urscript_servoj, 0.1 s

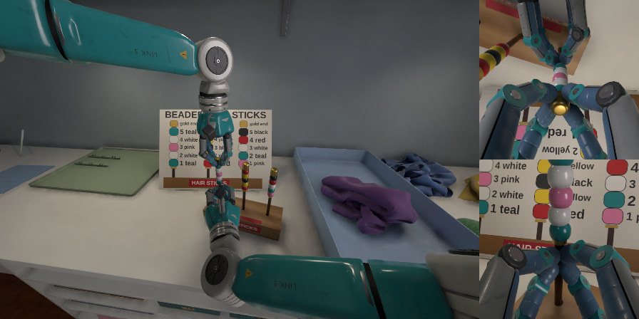R joints 36 -5 -80 50 -66 -65 -106, 509 55 101, 99 17 0, 12 -70 -70, 3, tips 0 -8 121, 9 0 122, 0 9 122, -9 0 122. L joints 78 21 -77 66 -98 81 -163, 517 54 197, 0 0 -100, -73 69 -1, 11, tips 0 12 122, 11 0 122, 0 -12 122, -13 0 122. Torso joints 562. Base. Head 0 30. Camera 167 0 401, 87 0 -50, 0 -100 0
servoj([0.6313, -0.0851, -1.3910, 0.8724, -1.1545, -1.1264, -1.8502]) # right
rq_move(249) # right
set_thumb([0.000, -0.008, 0.121]) # right
set_index([0.009, 0.000, 0.122]) # right
set_middle([0.000, 0.009, 0.122]) # right
set_ring([-0.009, 0.000, 0.122]) # right
servoj([1.3655, 0.3660, -1.3371, 1.1592, -1.7063, 1.4169, -2.8479]) # left
rq_move(234) # left
set_thumb([0.000, 0.012, 0.122]) # left
set_index([0.011, 0.000, 0.122]) # left
set_middle([0.000, -0.012, 0.122]) # left
set_ring([-0.013, 0.000, 0.122]) # left
set_torso([0.562])
set_base([0.000, 0.000, 0.0000])
set_head([0.0002, 0.5235])

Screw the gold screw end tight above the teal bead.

servoj([0.6308, -0.0856, -1.3914, 0.8704, -1.1537, -1.1258, -1.8493]) # right
rq_move(255) # right
set_thumb([0.000, 0.011, 0.107]) # right
set_index([-0.019, 0.000, 0.098]) # right
set_middle([0.000, -0.021, 0.098]) # right
set_ring([0.020, 0.000, 0.098]) # right
servoj([1.3675, 0.3675, -1.3361, 1.1623, -1.7057, 1.4195, -2.8427]) # left
rq_move(255) # left
set_thumb([0.000, 0.012, 0.121]) # left
set_index([0.009, 0.000, 0.121]) # left
set_middle([0.000, -0.010, 0.121]) # left
set_ring([-0.012, 0.000, 0.121]) # left
